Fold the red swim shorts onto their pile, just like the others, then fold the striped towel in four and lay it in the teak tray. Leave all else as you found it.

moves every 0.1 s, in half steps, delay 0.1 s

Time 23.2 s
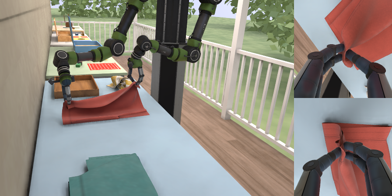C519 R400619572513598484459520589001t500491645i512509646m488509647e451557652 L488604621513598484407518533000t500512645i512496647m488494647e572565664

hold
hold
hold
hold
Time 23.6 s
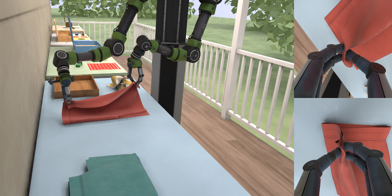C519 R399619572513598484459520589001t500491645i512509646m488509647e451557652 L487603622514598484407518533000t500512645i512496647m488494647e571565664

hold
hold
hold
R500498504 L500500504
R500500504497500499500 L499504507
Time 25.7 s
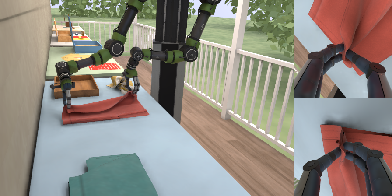C519 R397629578518588456459548578001t500491645i512509646m488509647e450559659 L483623636521592466421536549000t500512645i512496647m488494647e569565669

R500512512486500499500 L496526523483530482500
R500512512486500499500 L496526523481530483500
R500512509486500499500 L496524523481528483500
R500512509486498499500 L496522523482528485500
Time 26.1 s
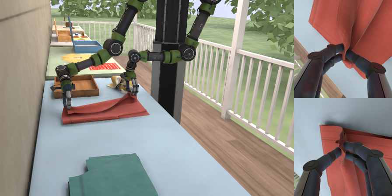C519 R397631579519584449459554573001t500491645i512509646m488509647e448558660 L482628639523586454433548557000t500512645i512496647m488494647e566564671

R499510507486498499500 L497520520484526484500t500467479
R499508507487500498500 L500520516485524485500
R501506506490500499500 L501516513487520489500
R501506506492500498500 L500512512491516491500
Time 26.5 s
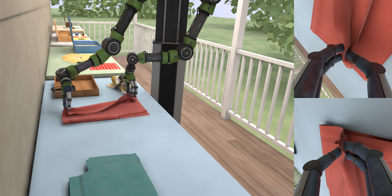C519 R396633580520579443459560569001t500491645i512509646m488509647e445557660 L481631642523579443447559560000t500512645i512496647m488494647e563563673

R502504503493498499500 L500508509492512493500
R502502503 L501504506495508496500
L503502505498506497500
L502500503
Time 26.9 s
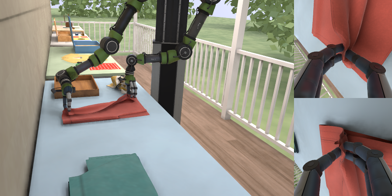C519 R396634580521577440459563566001t500491645i512509646m488509647e442555659 L481633643522575437454565561000t500512645i512496647m488494647e562563674

hold
hold
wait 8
R501494502 L503498501
Rt500527483i500480490m500478488 L503496501t500474485i500522487m500520488
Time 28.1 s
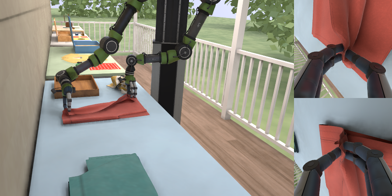C519 R396634580521577439459563566001t500491645i512509646m488509647e442555659 L481633643521575437455565562000t500512645i512496647m488494647e561563674

R501492502t500505495i500500498m500498497 L503494501t500494495i500500496m500500496
R504492503t500482500i500518501m500518500 L504494503t500516500i500478499m500480499
R504492503t500476500i500523501m500523500 L504494503t500522501i500475499m500475500
R504492503t500474501i500523501m500524500 L502494503t500525502i500473500m500475501
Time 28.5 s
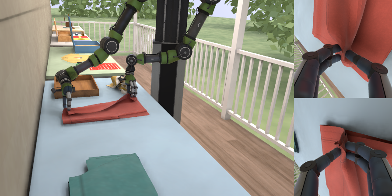C519 R396633580521577439459563566016t500483645i512517646m488516646e443556659 L481632643521575437455565562015t500517644i512486646m488485645e562563674

R502492503t500488500i500511500m500512500 L500492504t500512501i500486500m500488500
R502492503t500497500m500504500 L500492504t500503500i500495500m500496500
R499488507m500499500 L499490507
R500484509i500499500 L499488510t500498500
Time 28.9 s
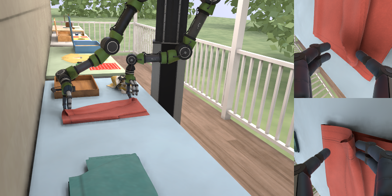C519 R396633580521577439459563566050t500466645i512532646m488533646e443556660 L481631643521575437455565562049t500534645i512468646m488468646e562563674

R499478514t500501500 L499484514
R497474515 L496480518
R498472517 L496476521
R499470519 L496476521
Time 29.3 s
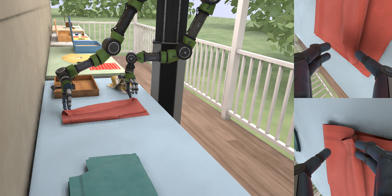C519 R396630582521577439459563566048t500467645i512532646m488532646e445558661 L480629645521575437455565562048t500533645i512468646m488468646e562563675

R496470518 L496476521
R496470518 L495476519
R497474515 L496478518
R499478514 L497482515
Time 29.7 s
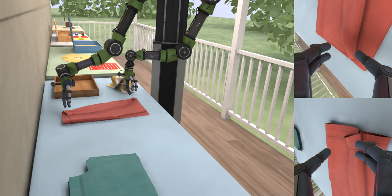C519 R395625585521577439459563566048t500467645i512532646m488532646e449560664 L479625648521575437455565562048t500533645i512468646m488468646e561562676

R499482510 L498488513
R500486509 L499490510
hold
hold
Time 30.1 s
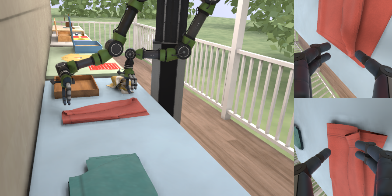C519 R394623586521577439459563566048t500467645i512532646m488532646e449560665 L479624650521575437455565562048t500533645i512468646m488468646e561562676

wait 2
R501494502 L503494501
R501480502e497482499 L503482501e497482499
R501462502e497464499 L503464501e498464501
R503442501e500450500 L501444502e497448502
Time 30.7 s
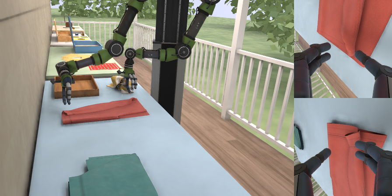C519 R394622586521577439459563566048t500467645i512532646m488532646e450560665 L479623650521575437455565562048t500533645i512468646m488468646e561562676

R504432503e503446501 L502434503e498442501
R504434503e501444502 L502434503e498442501
R503440501e497442499 L504442503e498442501
R501452502e492440498 L503454501e496442500
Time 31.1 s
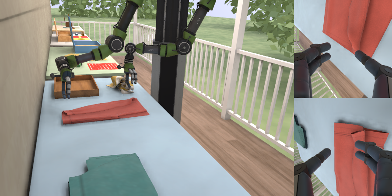C519 R394613587521577439459563566048t500467645i512532646m488532646e450552665 L478613650521575437455565562048t500533645i512468646m488468646e561554676

Re492456498 Le496458500
hold
hold
hold
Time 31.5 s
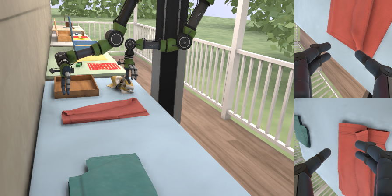C519 R394607587521577439459563566048t500467645i512532646m488532646e449545665 L479608650522575437455565562048t500533645i512468646m488468646e561547676

R503496501t500499500i500501500m500501500 Lt500502500i500499500m500499500
Rt500490500i500510500m500509500 L505498497500502500500t500503500i500498500m500498500
R503496501501500502500t500482500i500518500m500518500 L509500488502504499500
R504496503504500503500t500476500i500525500m500524500 L516500475504506500500
R505496502506500503500t500478500i500523500m500523500 L523502462509510500500
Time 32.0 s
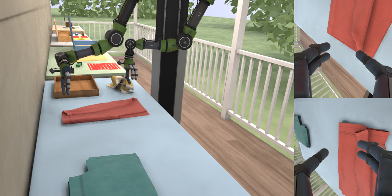C519 R394607586521577439459563566064t500458645i512540647m488540647e449545665 L479608649521575437456565562051t500535645i512467646m488467646e561547676

R508496502509500504500 L531504449512514500500
R514496504509500504500 L539504435516516500500
R516494505513498507500 L550508422518520499500
R523496508518498508500t500499500 L556508412520522498500
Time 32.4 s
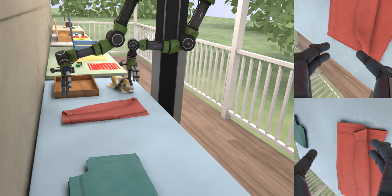C519 R395607587519580443458559568107t500437646i512562647m488562647e451546665 L483609642517578440460561569052t500535645i512466646m488466646e566549673

R529500511525498511500 L563512403520522498500
R536504515530498513500 L567512399520522498500
R545508519534496516500 L571512397520520498500
R549510523534496516500 L574514395518520499500
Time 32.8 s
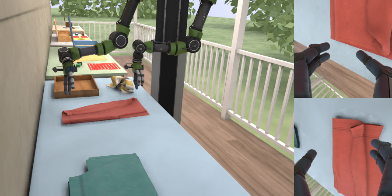C519 R399608588516587453454549574109t500436646i512562647m488562647e457548666 L492611627511584448469553579052t500535645i512466646m488466646e573551669

R554514527534496516500 L575514397518520499500
R558518530532496517500 L579516399516518500500
R560520531532496517500 L583516402518518499500
R563522531534496516500 L587518406517518498500
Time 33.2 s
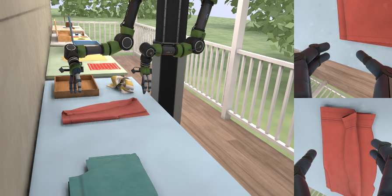C519 R406610592509595470449530581109t500436646i512562647m488562647e465551669 L503613611506590456479544587052t500535645i512466646m488466646e577551665

R563524531534496516500 L591518413515518498500
R563526531533498514500 L597520419515518498500
R563528531531498515500 L604520428513516499500
R562530530528498514500 L611520436513514499500
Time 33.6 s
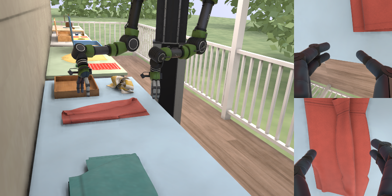C519 R416614597501599488445511583109t500436646i512562647m488562647e474553672 L517616597503593464488536592052t500535645i512466646m488466646e579551660

R562534530527496512500 L617520447512514498500
R559536529525496511500 L619520455511512499500
R556536526525498511500 L618520462511512499500
R556536526522498511500 L615520468511510499500
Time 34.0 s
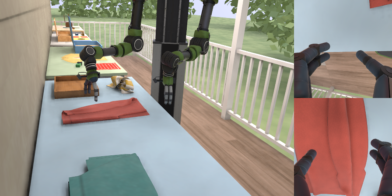C519 R425620602493600503444494583109t500436646i512562647m488562647e480553675 L534620587500596471496529596052t500535645i512466646m488466646e583551657

R551532522519498510500 L606518473508510498500
R546530520518498508500 L596516479508508498500
R537524518516498507500 L581512485506508499500
R531520515512498505500 L568510490
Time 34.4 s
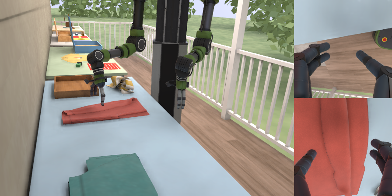C519 R433625606488598515444481581109t500436646i512562647m488562647e484554678 L551623582499597476501524597052t500535645i512466646m488466646e587551656

R523514512509498504500 L552506494503504498500
R516510509 L537504498
L521502500502502499500
hold
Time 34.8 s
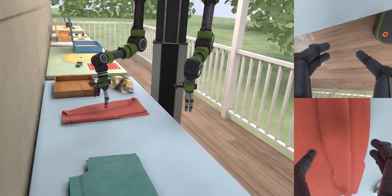C519 R437628608485597521444474579109t500436646i512562647m488562647e485554680 L561625581499598479504521598052t500535645i512466646m488466646e589551656

R503500501
hold
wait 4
R498500501
hold
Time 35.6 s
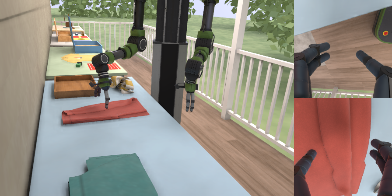C519 R438629608485597521444474579109t500436646i512562647m488562647e485554680 L561625581499598479504521598052t500535645i512466646m488466646e589551656

hold
R501498502
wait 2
R502500503
R501504502
R501508502
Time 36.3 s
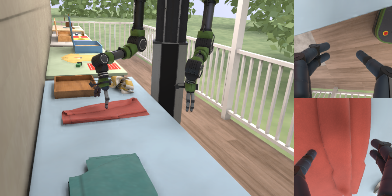C519 R437629608485597521444474579109t500436646i512562647m488562647e485554679 L561625581499598479504521598052t500535645i512466646m488466646e589551656

R501512502
R502516503
R501520506
R499520510
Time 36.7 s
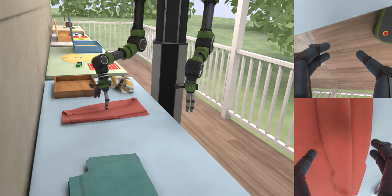C519 R437631608485597521444474579109t500436646i512562647m488562647e485554679 L561625581499598479504521598052t500535645i512466646m488466646e589551656

R496520514
R490516519
R486510524
R483504528
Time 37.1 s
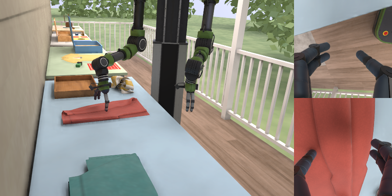C519 R437634609485597521444474579109t500436646i512562647m488562647e485554679 L561625581499598479504521598052t500535645i512466646m488466646e589551656

R483500528
R483498528
R483498528
R482498529
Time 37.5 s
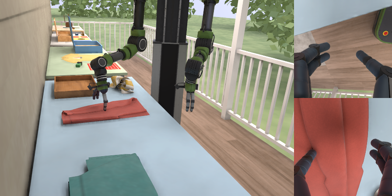C519 R434635613485597521444474579109t500436646i512562647m488562647e485554680 L561625581499598479504521598052t500535645i512466646m488466646e589551656

R482498529
R482498529
R482500529
R484500529
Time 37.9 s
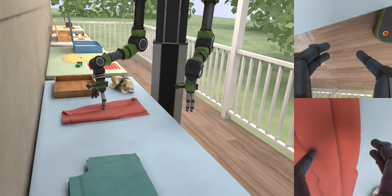C519 R431635617485597520444475579109t500436646i512562647m488562647e486554681 L561625581499598479504521598052t500535645i512466646m488466646e589551656

R483500528
R485498527
R484498525
R487498521
